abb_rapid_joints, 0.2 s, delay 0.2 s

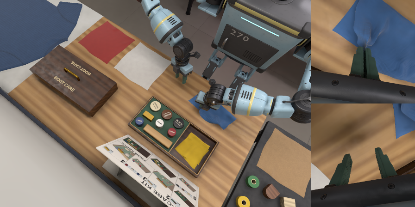R joints 118 53 -122 132 -105 57 -80, 355 -192 78, 7 19 -98, 32 93 20, 45. L joints 107 10 -111 91 99 -65 -90, 411 -18 50, -16 -10 -98, -23 97 -7, 2. Torso joints 466. Base. Camera 926 -31 969, -37 -19 -91, -56 82 6
T_ROB_R: MoveAbsJ [117.8,53.4,-121.9,131.7,-105.0,56.7,-80.5], vmax, fine, tool0;
T_ROB_R: g_MoveTo 45.0;
T_ROB_L: MoveAbsJ [107.3,10.1,-110.6,91.3,98.7,-64.9,-89.6], vmax, fine, tool0;
T_ROB_L: g_MoveTo 2.3;
Set_torso [465.7];
Set_base [0.0,0.0,0.0];

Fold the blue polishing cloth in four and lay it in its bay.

T_ROB_R: MoveAbsJ [116.3,44.3,-120.2,127.6,-103.4,59.2,-77.4], vmax, fine, tool0;
T_ROB_L: MoveAbsJ [108.3,17.4,-110.7,100.2,97.6,-59.3,-75.8], vmax, fine, tool0;
T_ROB_L: g_MoveTo 5.4;
